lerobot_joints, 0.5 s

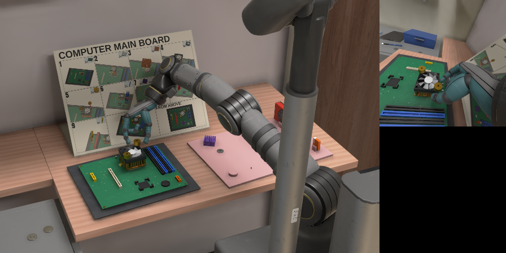R joints -21 61 -24 42 67 90 -60, 536 250 942, -47 17 -86, 33 94 0, 22, tips 12 15 105, 12 62 106, 6 37 62. Torso joints 502. Base. Camera -779 674 1831, 78 -34 -52, -40 -92 1
{"j1.pos": -21.2, "j2.pos": 61.1, "j3.pos": -24.1, "j4.pos": 42.2, "j5.pos": 66.9, "j6.pos": 89.6, "j7.pos": -60.0, "grip.pos": 27, "thumb_x.pos": 12.3, "thumb_y.pos": 15.2, "thumb_z.pos": 104.9, "index_x.pos": 12.4, "index_y.pos": 62.5, "index_z.pos": 105.6, "middle_x.pos": 5.6, "middle_y.pos": 36.6, "middle_z.pos": 62.5, "t1.pos": 501.8, "forward.pos": 0.0, "left.pos": 0.0, "turn_left.pos": 0.0}

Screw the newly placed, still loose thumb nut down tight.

{"j1.pos": -21.3, "j2.pos": 60.8, "j3.pos": -24.1, "j4.pos": 42.8, "j5.pos": 66.9, "j6.pos": 89.4, "j7.pos": -60.3, "grip.pos": 16, "thumb_x.pos": 12.3, "thumb_y.pos": 21.3, "thumb_z.pos": 104.9, "index_x.pos": 12.5, "index_y.pos": 56.2, "index_z.pos": 105.6, "middle_x.pos": 5.6, "middle_y.pos": 36.7, "middle_z.pos": 62.2, "t1.pos": 501.8, "forward.pos": 0.0, "left.pos": 0.1, "turn_left.pos": 0.0}
